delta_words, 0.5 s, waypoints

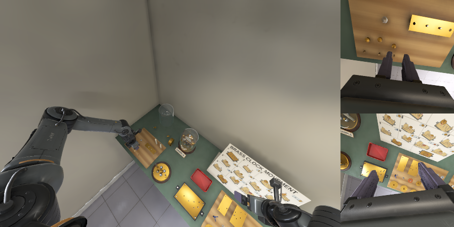R 341 619 -4, 6 97 25, 97 0 -22, 94. L -271 889 322, 0 100 0, 72 -1 -69, 26. Base. Camera 966, 0 81 59, 100 0 0

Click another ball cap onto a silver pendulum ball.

R near 1 L left 9 down 23 away 9 tipaway 0 B500500500
